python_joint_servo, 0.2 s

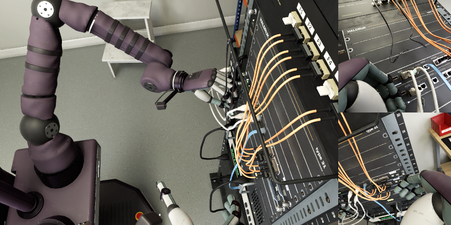R joints -25 -11 -7 103 2 48 51, 505 -137 1301, 6 81 -58, 92 -27 -28, 114, tips 15 -24 137, 21 109 141, 4 109 141, -13 110 136, -28 111 118. L joints 58 26 54 116 124 41 -168, 652 141 1144, 75 -47 -47, -47 12 -87, 0, tips 12 -31 139, 20 -38 136, 5 -41 133, -12 -42 133, -27 -49 121. Torso joints 512. Camera 489 -269 1803, -2 53 -85, 99 -11 -9
right.servo_j([-0.428, -0.199, -0.123, 1.797, 0.035, 0.841, 0.898])
right.gripper.move(0.114)
right.move_thumb(0.015, -0.024, 0.137)
right.move_index(0.021, 0.109, 0.141)
right.move_middle(0.004, 0.109, 0.141)
right.move_ring(-0.013, 0.110, 0.136)
right.move_little(-0.028, 0.111, 0.118)
left.servo_j([1.021, 0.456, 0.937, 2.017, 2.172, 0.720, -2.936])
left.gripper.move(0.000)
left.move_thumb(0.012, -0.031, 0.139)
left.move_index(0.020, -0.038, 0.136)
left.move_middle(0.005, -0.041, 0.133)
left.move_ring(-0.012, -0.042, 0.133)
left.move_little(-0.027, -0.049, 0.121)
torso.move(0.512)

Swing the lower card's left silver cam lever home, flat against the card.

right.servo_j([-0.428, -0.195, -0.127, 1.793, 0.039, 0.842, 0.893])
left.servo_j([0.922, 0.482, 0.857, 2.014, 2.282, 0.744, -3.030])
left.move_thumb(0.014, -0.038, 0.138)
left.move_index(0.022, -0.048, 0.141)
left.move_middle(0.004, -0.048, 0.140)
left.move_ring(-0.013, -0.046, 0.136)
